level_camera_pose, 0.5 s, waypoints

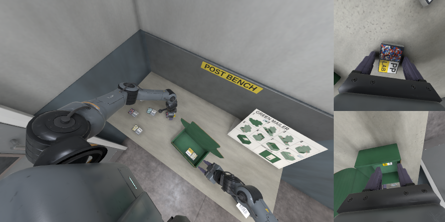R 238 814 -36, -35 87 36, -72 0 -69, 44. L 33 925 369, 0 100 1, -7 -1 100, 75. Base. Camera 942, 0 92 40, 100 0 0
R559704241465587536428500431044 L508731342500600501493499600075 B500500500

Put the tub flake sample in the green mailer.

L508731342500600501493499600051
